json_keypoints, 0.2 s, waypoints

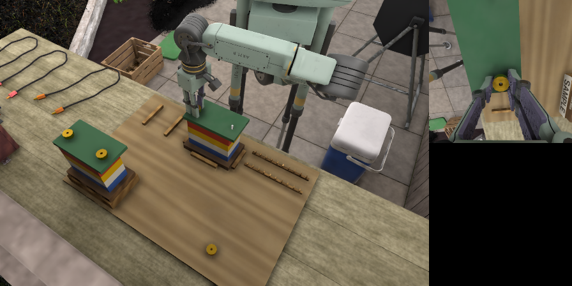R 470 -209 177, 0 0 -100, 89 -45 0, 25. Base. Camera 1076 -22 824, -59 -13 -80, -21 98 0
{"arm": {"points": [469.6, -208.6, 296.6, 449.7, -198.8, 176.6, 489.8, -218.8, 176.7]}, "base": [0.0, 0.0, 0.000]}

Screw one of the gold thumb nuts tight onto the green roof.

{"arm": {"points": [469.7, -208.5, 296.6, 461.9, -202.4, 176.6, 477.6, -215.1, 176.7]}, "base": [-0.1, -0.1, 0.000]}
